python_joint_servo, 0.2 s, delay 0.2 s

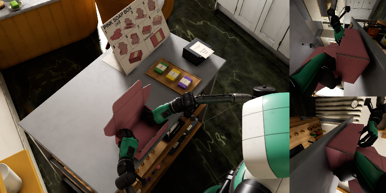R joints 42 45 -47 105 47 -36 -66, 599 -113 767, 80 -7 -60, 1 99 -11, 3, tips 15 35 124, 24 54 125, 4 53 124, -12 51 121, -27 52 109. L joints 27 34 -26 102 85 -30 -94, 597 82 816, 78 -27 -56, 1 90 -43, 17, tips 10 -28 123, 21 -58 123, 4 -61 123, -12 -71 122, -28 -73 109. Torso joints 179. Base. Camera 173 475 1904, 36 -47 -81, -80 -60 -1
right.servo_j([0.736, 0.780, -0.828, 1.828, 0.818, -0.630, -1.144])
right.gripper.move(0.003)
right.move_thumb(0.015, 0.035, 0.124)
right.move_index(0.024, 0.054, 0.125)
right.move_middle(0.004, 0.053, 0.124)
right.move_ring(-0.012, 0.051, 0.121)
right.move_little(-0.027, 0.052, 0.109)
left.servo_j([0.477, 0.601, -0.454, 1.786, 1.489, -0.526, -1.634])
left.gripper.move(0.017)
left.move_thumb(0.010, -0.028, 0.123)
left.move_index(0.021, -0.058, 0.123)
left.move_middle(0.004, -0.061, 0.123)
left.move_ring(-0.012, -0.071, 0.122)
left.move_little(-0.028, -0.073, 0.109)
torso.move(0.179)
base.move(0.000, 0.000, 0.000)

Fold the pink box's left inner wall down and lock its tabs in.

right.servo_j([0.729, 0.762, -0.838, 1.808, 0.790, -0.633, -1.135])
right.gripper.move(0.000)
right.move_thumb(0.020, 0.073, 0.105)
right.move_index(0.019, 0.036, 0.116)
right.move_middle(0.004, 0.046, 0.120)
right.move_ring(-0.012, 0.048, 0.120)
left.servo_j([0.573, 0.617, -0.562, 1.822, 1.111, -0.626, -1.369])
left.gripper.move(0.024)
left.move_thumb(0.017, -0.024, 0.124)
left.move_index(0.021, -0.063, 0.125)
left.move_middle(0.004, -0.066, 0.125)
left.move_ring(-0.012, -0.062, 0.122)
left.move_little(-0.028, -0.064, 0.109)
base.move(0.000, 0.000, -0.001)
